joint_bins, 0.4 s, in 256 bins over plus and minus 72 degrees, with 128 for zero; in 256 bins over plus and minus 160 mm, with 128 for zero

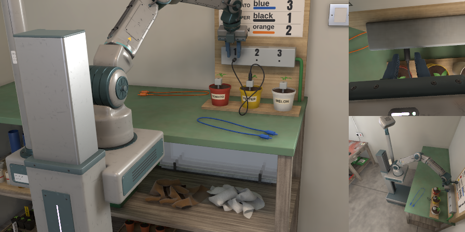R joints 2 49 -35 63 40 60 -40, 739 -213 201, 34 2 -94, 1 -100 -1, 30. Torso joints 536. Base. Camera -915 -595 540, 88 35 -33, 35 -93 -4

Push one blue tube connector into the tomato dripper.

117 110 120 150 111 127 112 70 127 128 128 128
